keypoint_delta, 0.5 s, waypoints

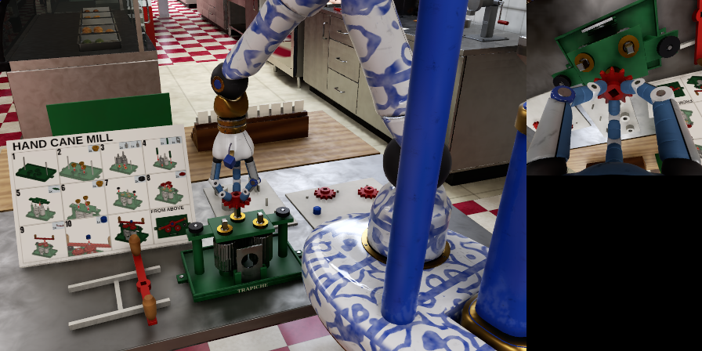R -66 501 927, 1 100 -1, -86 2 52, 22, tips 0 -20 146, 16 9 145, -16 9 145. Base. Camera 689, -1 44 90, 100 1 0

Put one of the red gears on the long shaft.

R500512500487500507513500492t500516492i482486488m517489490 B500500500
